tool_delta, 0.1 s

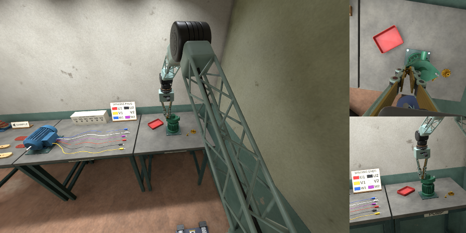R -68 615 871, 0 100 0, 99 0 11, 15. Camera 803, 0 58 81, 100 0 0

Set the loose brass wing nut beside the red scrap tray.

R500500498500500483486
